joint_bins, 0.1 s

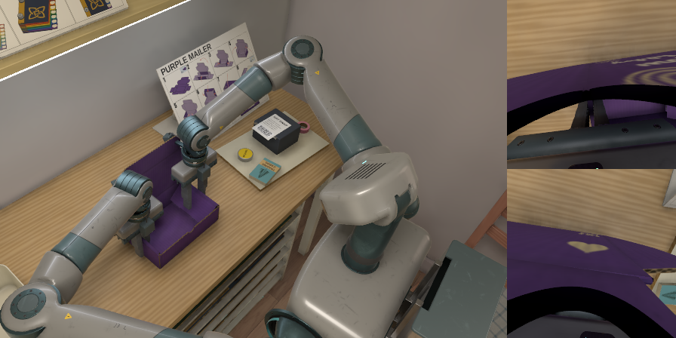R joints 110 31 -118 112 -80 68 -101, 552 -142 52, 0 0 -100, -8 -100 0, 46. L joints 84 24 -89 105 84 -89 76, 566 60 15, 1 -1 -100, -8 -100 0, 9. Torso joints 606. Base. Camera 10 509 1097, 33 -60 -73, -81 -57 10

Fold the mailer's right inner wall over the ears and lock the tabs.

126 128 127 128 126 127 129 83 128 128 128 128 128 128 128 8 128 128 128 128
